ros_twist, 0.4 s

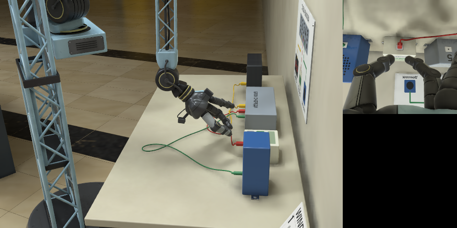R 467 -560 889, 62 -40 -67, 54 84 1, 24, tips 0 -25 176, 30 125 157, 0 23 178, -30 125 157. Base. Camera -224 -1783 1579, 33 85 -41, 92 -39 -5

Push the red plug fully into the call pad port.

twist: {linear: {x: -0.099, y: 0.064, z: 0.120}, angular: {x: 0.00, y: 0.00, z: 0.00}}
gripper: {position: 0.053}
thumb: {thumb_x: 0.000, thumb_y: -0.034, thumb_z: 0.000}
index: {index_x: 0.000, index_y: 0.000, index_z: 0.000}
middle: {middle_x: 0.000, middle_y: 0.035, middle_z: 0.000}
ring: {ring_x: 0.000, ring_y: 0.000, ring_z: 0.000}
cmd_vel: {linear: {x: 0.000, y: 0.000}, angular: {z: 0.000}}
